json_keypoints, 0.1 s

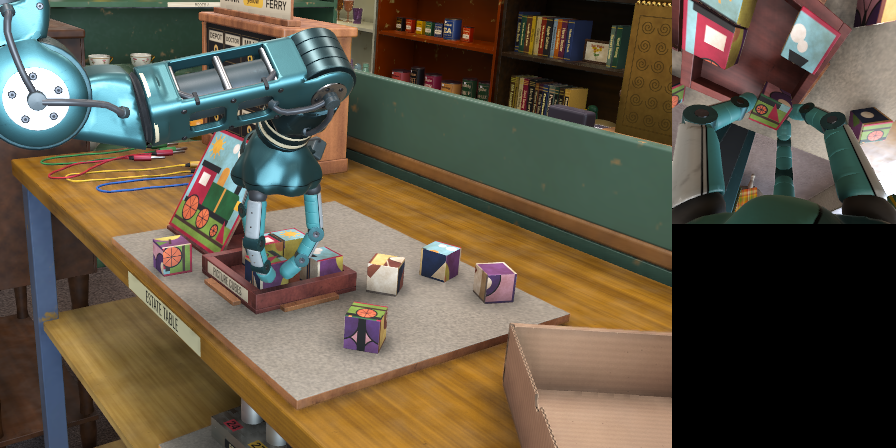R 377 122 61, -1 -1 -100, 36 -93 1, 32, tips 0 -44 153, 12 7 153, -12 7 154. Base. Camera 241 -718 406, 23 92 -33, 97 -22 4
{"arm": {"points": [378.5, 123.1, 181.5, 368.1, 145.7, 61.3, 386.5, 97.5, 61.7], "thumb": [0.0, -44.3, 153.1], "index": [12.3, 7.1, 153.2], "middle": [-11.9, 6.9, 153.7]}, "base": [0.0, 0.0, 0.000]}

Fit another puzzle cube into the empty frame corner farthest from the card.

{"arm": {"points": [377.6, 122.1, 175.6, 369.9, 137.9, 55.5, 383.1, 103.5, 55.8], "thumb": [0.0, -38.9, 152.4], "index": [10.6, 6.3, 152.6], "middle": [-9.6, 5.8, 152.4]}}
